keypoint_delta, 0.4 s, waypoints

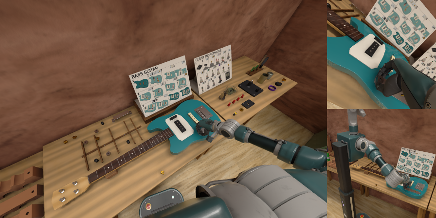R 233 697 346, -1 100 0, -54 0 84, 16, tips 16 32 123, 23 63 125, 6 63 125, -10 43 56, -22 42 51. Base. Head -17 53. Camera 769, 0 80 60, 100 0 0

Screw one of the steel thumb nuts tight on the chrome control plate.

R501500501483499510520499492t501520493i499492497m500490496r500500500l500500500 B500500500 E499500
